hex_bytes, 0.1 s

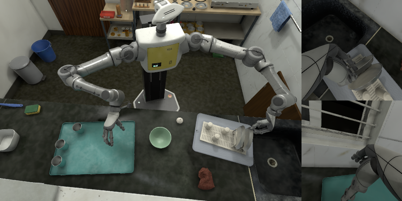R -201 913 309, 21 87 -45, -51 -29 -81, 104, tips 9 -10 133, 25 112 135, 6 113 135, -11 113 131. L 630 972 368, -72 68 -10, -62 -58 53, 1, tips 17 -41 133, 27 -58 135, 4 -59 135, -11 -46 60. Base. Camera 1137, -1 86 52, 100 1 0

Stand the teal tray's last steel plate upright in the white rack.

800800800800800800000800800800800800800800800800800800800800800800800800800F5B8008277FF8007E28017FC7D7803800800800800800800
